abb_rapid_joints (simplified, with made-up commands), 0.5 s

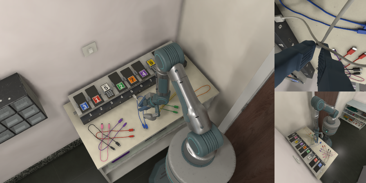R joints 5 52 133 -48 -36 -23, 470 67 904, 35 40 -84, -87 47 -14, 11. Torso joints 346. Base. Camera -120 429 2403, 42 -24 -88, -55 -84 -3
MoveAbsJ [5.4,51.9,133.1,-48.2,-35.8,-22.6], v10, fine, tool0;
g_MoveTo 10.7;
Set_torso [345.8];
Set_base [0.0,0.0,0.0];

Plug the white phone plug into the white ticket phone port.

MoveAbsJ [-8.1,33.7,135.6,-12.9,-4.6,-41.2], v300, fine, tool0;
g_MoveTo 6.8;
Set_base [0.0,0.1,0.0];
